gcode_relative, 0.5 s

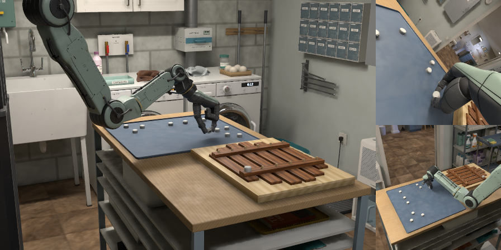R 675 243 43, 8 -26 -96, 98 19 3, 6, tips 19 39 149, 21 74 150, 8 54 75, -13 51 68. Base. Camera 27 -1492 568, 30 92 -27, 95 -31 0

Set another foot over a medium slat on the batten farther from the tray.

G91 G1 X0.0 Y-2.9 Z-0.3 A19.4 B4.3 C-0.2 S0.0
